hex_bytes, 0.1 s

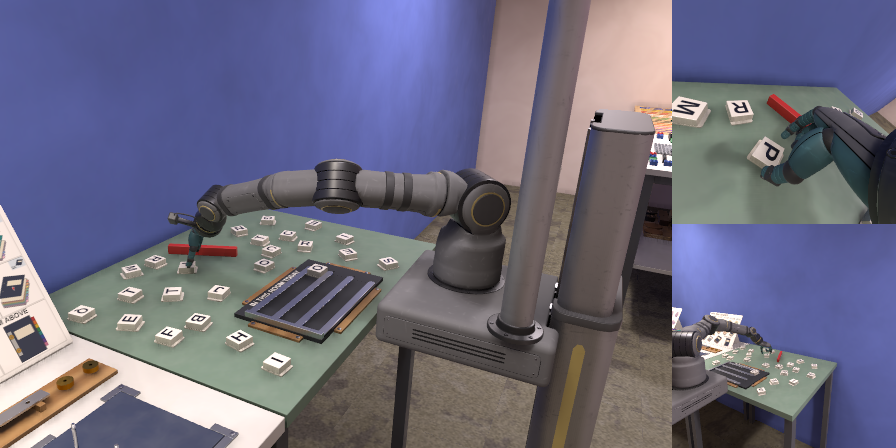R -335 552 1198, -33 94 -5, -15 -1 99, 31, tips 12 9 104, 13 69 105, 5 37 62. Base. Camera 587, 1 35 93, 100 -3 0

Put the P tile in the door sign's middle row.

7F38058528188088079C4800800800800800800800800800800800800
